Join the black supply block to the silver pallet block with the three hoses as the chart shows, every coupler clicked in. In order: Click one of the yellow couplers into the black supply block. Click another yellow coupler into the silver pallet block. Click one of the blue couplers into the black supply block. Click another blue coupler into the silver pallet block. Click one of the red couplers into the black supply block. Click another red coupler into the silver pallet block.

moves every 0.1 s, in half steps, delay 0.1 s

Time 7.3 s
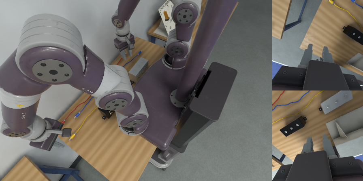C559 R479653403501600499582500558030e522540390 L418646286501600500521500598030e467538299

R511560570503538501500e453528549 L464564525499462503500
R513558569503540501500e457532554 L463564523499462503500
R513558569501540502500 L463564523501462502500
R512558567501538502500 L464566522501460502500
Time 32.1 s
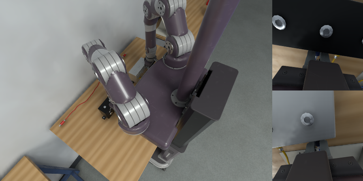C559 R515731439501600499557500582016e516603437 L458730357500600499556501583016e452604365

hold
hold
R496498501
R502498496
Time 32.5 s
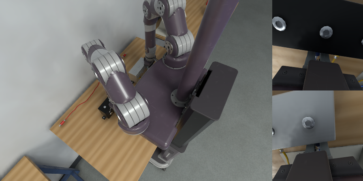C559 R514731440500600500556500583016e516603437 L458730357500600499556501583016e452604365

R501498497
R497496499
hold
hold
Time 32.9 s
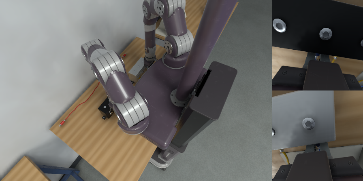C559 R514731440500600500556500583016e516603437 L458730357500600499556501583016e452604365

R492498503 L492498503
R486498507 L487498506
R482498510e486502507 L481498511
R477498513e483500511 L477498513
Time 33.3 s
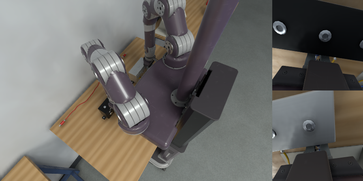C559 R514731441500600499557500583016e516603437 L457730357501600499556501583016e452604365

R477500516e485500510 L477500516
R477500516e488500508 L475500517
Re493500505
L483500511
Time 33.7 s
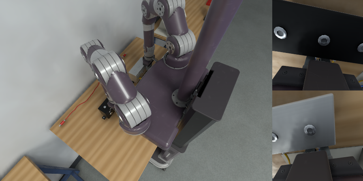C559 R513731441501600499557501582016e513603438 L456730358501600498556501583016e450604365

R489500505 L490500507
R497500499 L498498501
R504500495 L505498494
R509498492 L510498490
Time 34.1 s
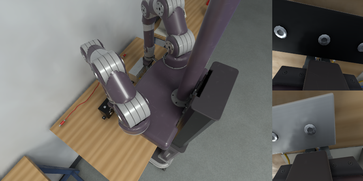C559 R513731441500600500556500583016e514603439 L456730358500600499555501583016e451604365

R509498489 L510498490
hold
R508498490
hold
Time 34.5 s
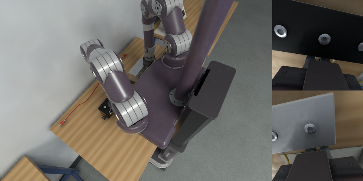C559 R513731441499600501556500583016e515603439 L456730358499600500555501583016e452604365

R508498490
R504498492e491502508 L505498494e502500499
R499498496500500500514 L502498496500500500514
L501498497
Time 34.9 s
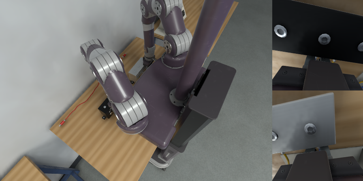C559 R513731441499600501556500583016e515603440 L456730358499600500555501583016e452604365

R501498497
hold
R497496499 L499496498
R499472498496500498500 L499472498498500497500
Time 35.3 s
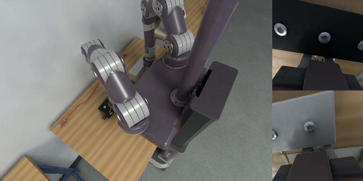C559 R513731441499600501556500583030e514603440 L456730358499600500555501583030e452604365

R502446496493504497500 L501446497495498496500
R502428496492516496500 L502430496492486496500
R501424497494528495500 L501426494492472496500
R498428501495536493500 L495430496493464497500
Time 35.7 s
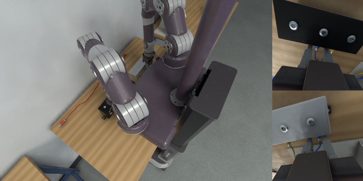C559 R513720441501600497562502578030e514594439 L456719358502600496549502587030e453594364

R492438506497538495500 L487440495494462499500
R484448516499538498500 L467450491498462501500
R473454528503538501500 L447456486501462502500
R464460539506536501500 L425464483504464502500
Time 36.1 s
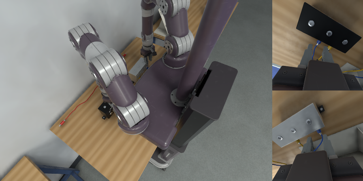C559 R510708444502600495581501559030e515582436 L451707357503600495525504597030e452581358

R460466544506536501500 L416470480505464504500
R464476539506530501500 L426480480503468505500
R471486532504524502500 L442490482501474504500
R477492530504522502500 L448496484501478504500
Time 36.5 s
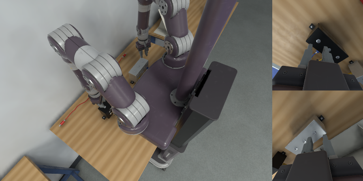C559 R502702452501600498592500539030e513578435 L434701354502600499501501600030e442575348

R478494527503520501500 L454498485502480503500
R480498524501518502500 L459500487501482502500
R482498520501516502500 L461500485499484503500
R484498518501516502500 L461500485499486503500
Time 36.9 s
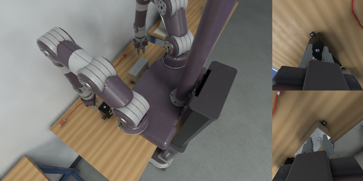C559 R497701458500600499597500524030e511579436 L424701351501600500485500599030e434575343

R482498520500516500500 L460500488498484501500
R474502530500522500500 L445502487500478500500
R465504541503530501500 L423506480501470502500
R458506548503536501500 L408508475501464502500
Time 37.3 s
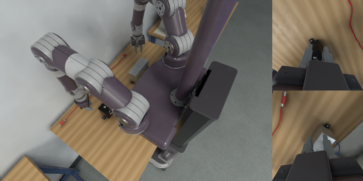C559 R492702463500600499599500511030e510581437 L414702348501600500473500596030e431576340

R456506549500536500500 L404508476498462501500
R456508549500536500500 L405508475498462501500
R456508549501538502500 L405508475499462503500
R459508550503538501500 L405508475499464503500
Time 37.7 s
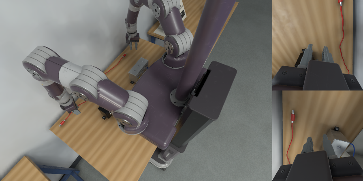C559 R483704474501600499599499484030e506588441 L394704343501600500448501585030e423582333

R457506551503538501500 L407508477501464502500
R457508551501536502500 L405508478501462502500
R456510549501536502500 L404510476499462503500
R463510542501532502500 L416510480499468503500
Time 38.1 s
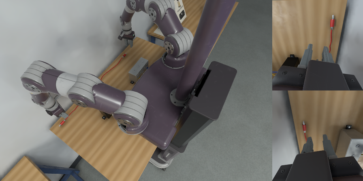C559 R473706484500600499591499458030e502597445 L374705338501600500427500568030e417592327

R470506535503526501500 L434508485499474503500
R485502520503516501500 L462504490499484503500
R496500508501506502500 L487500495
hold
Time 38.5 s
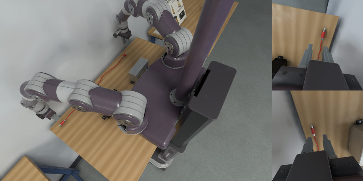C559 R467707490501600500583499444030e499605447 L362707335500600500417501556030e413603323

hold
L503498501500500500500
hold
B502501500
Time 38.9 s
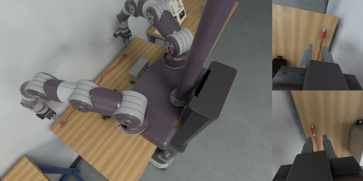C559 R468708491500600500583500444030e499605447 L362707335500600499417500556030e413603323

B509505499
B517509498
B519510498
B512506499
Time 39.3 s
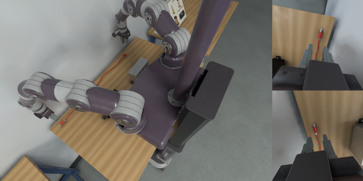C559 R464707491499600500583500444030e496606447 L358707336500600499417500556030e409604324

hold
hold
hold
hold
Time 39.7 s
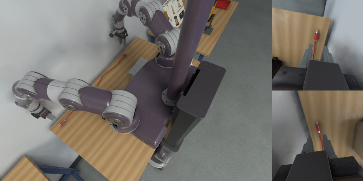C559 R461707491500600500583500444030e493605448 L355707336500600500417500556030e406603324

hold
hold
hold
hold
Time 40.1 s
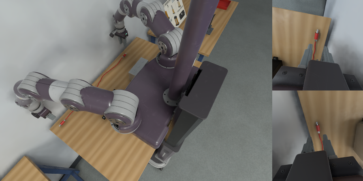C559 R460708492500600500583500444030e492606448 L355708337500600499417500556030e406604325

hold
hold
R499524496 L504524499
R494552492 L506550501
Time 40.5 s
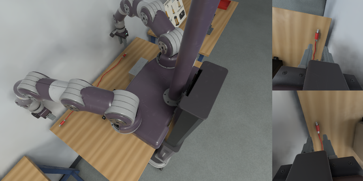C559 R461708492500600500583500444030e493605448 L355707336500600500417500556030e406603324

R492576488 L510572500500498500500
R492584488 L510580500
R495588489 L512586499501498502500
R499586491501498502500 L509584499
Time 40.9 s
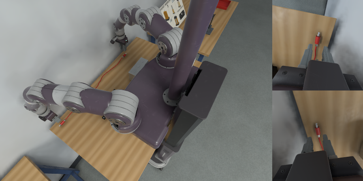C559 R459726489500600499583499444030e491623447 L357725337500600499417501555030e406619325

R501572494 L506570498
R501554497 L504552499
R500532500 L502534499
R502518499 L502520499
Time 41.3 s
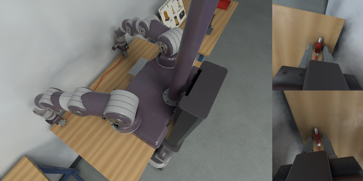C559 R459738489500600499583499445030e491635446 L358737337500600500417500555030e407631325

R502506499
L502500499
R502498499
hold
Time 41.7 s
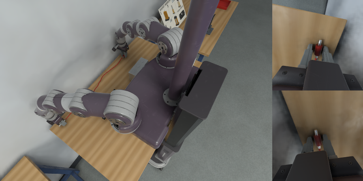C559 R459740489500600500583500445030e492638445 L357739337500600500416500555030e408634324

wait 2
R503496498 L504496499
hold
L504496499
R503498498
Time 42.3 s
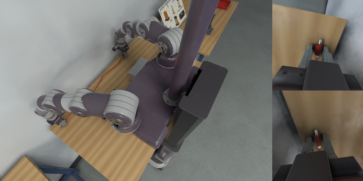C559 R459740489500600500583500445030e492638446 L358738337500600500416500555030e408634324

hold
hold
R503498498500500500470 L502498499500500500470
hold
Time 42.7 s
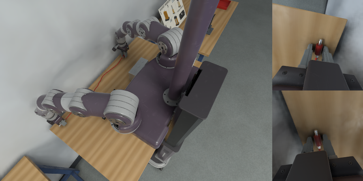C559 R459740489500600500583500445030e492638446 L358738337500600500416500555029e408634324

hold
hold
R501484497 L504486499
R501462497 L504466499
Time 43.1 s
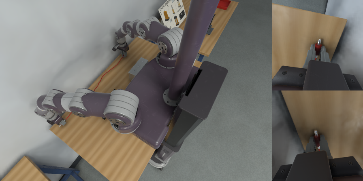C559 R459740489500600500583500445016e492638446 L358738337500600500416500555016e408634325

R502432496 L506438501
R506406491 L509412499
R511388485500498500500 L517394493501502497500
R520386476499496498500 L527390486501506497500
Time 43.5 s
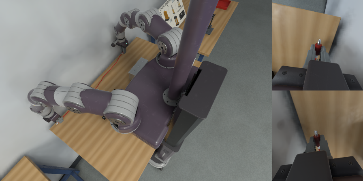C559 R459725488499600501583501445016e491623447 L358725337499600500417499555016e406619325

R530388470499494498500 L538392481501508497500
R538392467498492497500 L545392477499510498500
R544398462498490497500 L550396473499512498500
R551404458499488498500 L555404467501512497500
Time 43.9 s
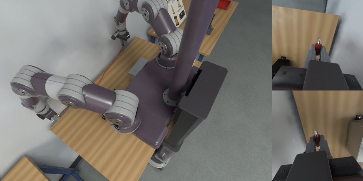C559 R465703482500600501586501449016e493596444 L366703333499600500420499560016e408594324

R563418450497486499500 L569418460499514496500
R573436440496484498500 L581436452499516498500
R582456432498484497500 L592456447499516498500
R587472428499484498500 L597472443501516497500
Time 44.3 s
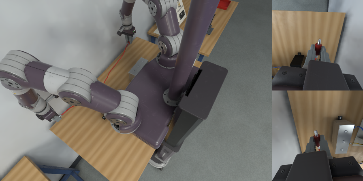C559 R479687472500600501591501458016e502576437 L380687325499600500427499568016e417573319

R588486427499484498500 L598484442499518496500
R591494428497482499500 L597494440499518498500
R591500428497482499500 L600500444499518498500
R590504426499482498500 L602502447499518498500
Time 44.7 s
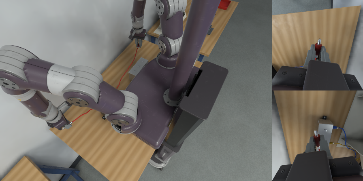C559 R497685458499600501595501469016e511566430 L400685313499600501436499577016e424563312

R584510425498480497500 L607508461499520498500
R574518425496476498500 L610518480499524496500
R556530433496472498500 L605528508499526496500
R534540443496472498500 L595536536499526496500
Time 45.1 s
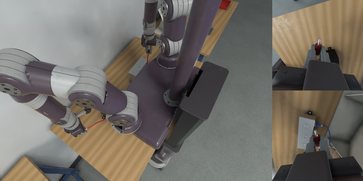C559 R514688443500600500599500484016e520562426 L422688307501600500449500586016e428561307

R512546458494472499500 L581542558499526496500
R496550469494474499500 L570546573500526493500
R487552475494474499500 L563548578498526494500
R487552475494474499500 L562550579499528496500
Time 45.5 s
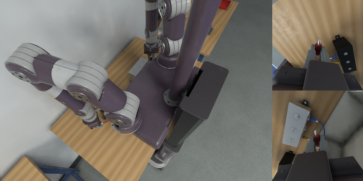C559 R515698434502600496600498504016e518569430 L438697320504600498466504594016e426570322

R489552474497472499500 L558552574499530496500
R491554472497468499500 L555554569499534496500
R491552472498464501500 L544552557501536497500
R491548477498462501500 L533548541503538498500
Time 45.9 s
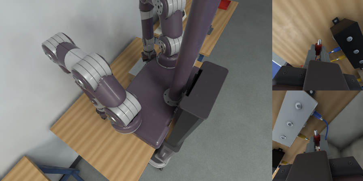C559 R512711428504600494596498529016e509583433 L451710338505600494492507599016e435586353

R494542480499462503500 L523544526503538498500e518550548
R495538479499462503500 L516542516503538498500
R493536483501462504500 L511540509504538499500
R494536485502462503500 L510536508504538499500
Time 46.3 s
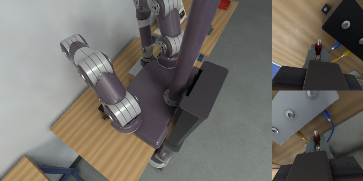C559 R511720425504600494584500554016e505593434 L455719342505600494519505598016e439596361

R495534489503464505500 L509534506506536501500
R498528494503468505500 L505528504506532501500
R499524496503470505500 L503524501507528503500
R501522497505472504500 L501522502507526503500
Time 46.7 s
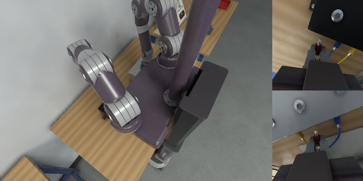C559 R510726423502600496570501571016e503598434 L456725343503600496540502592016e440602363

R502520499507476503500 L502520499505524504500
R502514499504482502500 L500516500504520502500
R500510500504486502500 L502510499504514502500
Re533498453 L502504499
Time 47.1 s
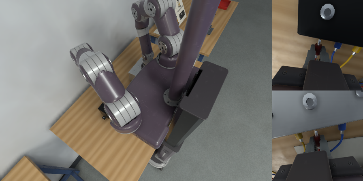C559 R510730423501600499558500581016e503603434 L456729343501600500554500584016e440607364

Re533496453
Re540490446 L501500497500500500500
hold
hold
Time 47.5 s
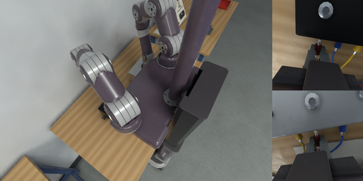C559 R510730423500600500557499582016e504604432 L456730343500600500556500583016e440608364

R501498509500498500500 L490498500
R500500522498496501500 L482498498500502500500
R496500519 L483498500
R494498509 L491500501
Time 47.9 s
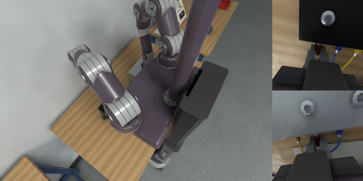C559 R510731426500600499555501583016e505604434 L453730343500600500556500583016e438607362

R493498505503500501500 L493500505
R493498505 L492498503
R492498506 L492498503
R492498506 L492498506
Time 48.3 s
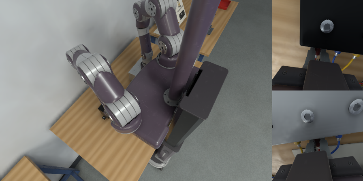C559 R508730428500600500556500583016e505603434 L451730344500600500556500583016e437607361

R492498506 L492498506
R492498506 L492500506
L492500506501500502500
R494500502
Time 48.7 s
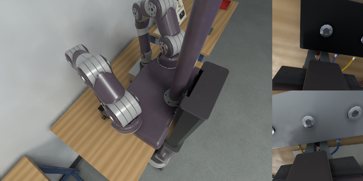C559 R507730428500600500556500583016e504603434 L450730345500600500556500583016e436606361

hold
hold
hold
R492498503 L492498506
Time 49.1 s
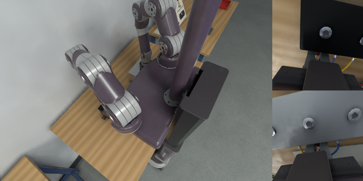C559 R507730429500600500556500583016e503603434 L450730345500600500556500583016e436606361

R487498506 L487498509
R484498511 L482498512
R479498515 L477500516
R477498516 L474500518
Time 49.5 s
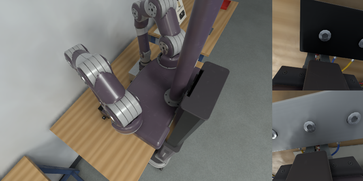C559 R506730429501600499556500583016e502603433 L449730346501600499556501583016e435606361

R477498516 L474500518
R479498515
R484498511 L477500516
R492498506 L488500508
